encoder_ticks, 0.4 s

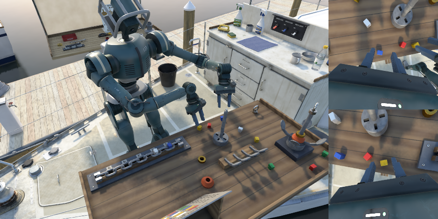R joints 64 -6 -72 73 -144 90 63, 525 106 68, 42 4 -91, 11 -99 1, 46. L joints 52 45 -38 91 -114 86 -8, 566 265 119, 33 -25 -91, -61 -80 0, 46. Torso joints 428. Base. Camera 1070 -621 913, -58 50 -64, 67 74 -3
2778,1983,1225,2879,413,3068,2770,46,2636,2556,1611,3078,748,3031,1956,46,428,0,0,2048

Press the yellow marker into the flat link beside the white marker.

2764,1981,1214,2866,402,3049,2777,46,2637,2555,1610,3077,748,3031,1954,46,428,0,0,2048
